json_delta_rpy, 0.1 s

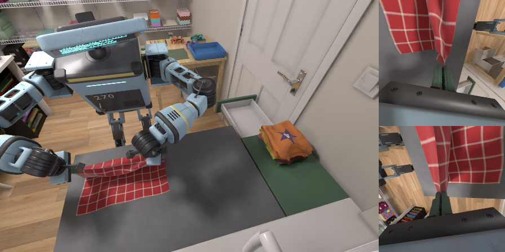R 455 -172 891, -40 -1 -92, 91 4 -40, 2. L 469 189 913, -39 16 -91, -90 17 41, 3. Base. Camera 917 217 1553, -67 15 -73, 22 98 0

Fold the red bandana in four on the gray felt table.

{"right": {"position": {"x": 6.2, "y": -0.9, "z": -5.1}, "rotation": {"roll": 0.0, "pitch": 0.6, "yaw": 0.0}, "grip": 0.00}, "left": {"position": {"x": 6.7, "y": -0.4, "z": -5.2}, "rotation": {"roll": -0.1, "pitch": 0.5, "yaw": -0.9}, "grip": 0.05}}
